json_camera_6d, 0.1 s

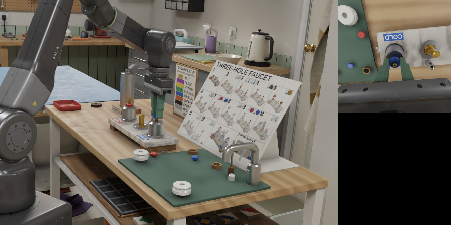R -39 3 1511, -6 97 25, -49 -24 84, 23. Base. Camera 495, 6 -97 -25
{"arm": {"position": [-0.039, 0.003, 1.511], "rotation": [-0.870, 0.069, -0.489, -0.490, -0.243, 0.837], "gripper": 0.023}, "base": [0.000, 0.000, 0.000]}

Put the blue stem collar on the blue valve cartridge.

{"arm": {"position": [-0.040, 0.014, 1.514], "rotation": [-0.870, 0.072, -0.488, -0.490, -0.243, 0.837], "gripper": 0.001}, "base": [0.000, 0.000, 0.000]}
